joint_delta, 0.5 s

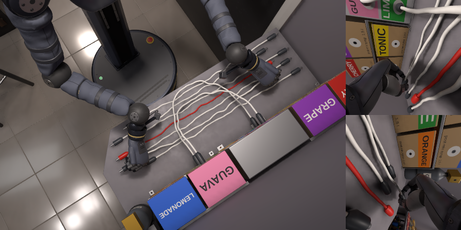R joints 8 17 -25 93 -36 -78 22, 516 -329 37, -5 -70 -71, 99 -12 5, 3, tips 13 34 124, 16 60 126, 7 44 69, -10 40 61, -21 40 55. L joints 16 15 -23 82 -32 -62 11, 600 309 36, 13 69 -71, -99 13 -5, 4, tips 13 -33 124, 16 -59 125, 7 -44 68, -10 -40 61, -21 -40 55. Torso joints 841. Camera 637 -229 1117, -15 13 -98, 64 76 0

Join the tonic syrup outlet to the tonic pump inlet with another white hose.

R375555487775494373422497t504524491i505475489m500500494r500501496l500501496 L419565527771570361387496t504481493i504519492m500500495r500499496l500498496
